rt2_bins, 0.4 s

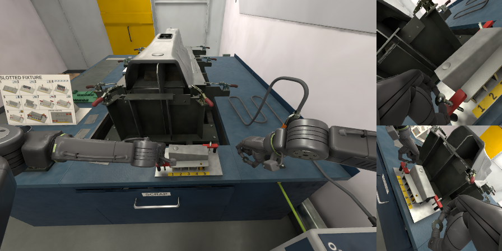R 424 -189 937, 0 -1 -100, 87 50 -1, 8, tips 15 24 91, 15 52 92, 6 37 54, -8 36 48, -18 35 44. L 497 107 842, 6 3 -100, -100 6 -6, 9, tips 15 -24 91, 15 -53 92, 5 -38 54, -9 -35 48, -18 -35 43. Base. Head 0 40. Camera 138 0 1328, 76 0 -65, 0 -100 0

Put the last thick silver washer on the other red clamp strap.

0 128 128 128 128 128 128 255 128 128 128 128 128 128 128 128 128 128 128 128 128 128 128 129 128 127 132 130 128 255 128 128 128 128 128 128 128 128 128 128 128 128 128 128 128 128 128 128 128 128
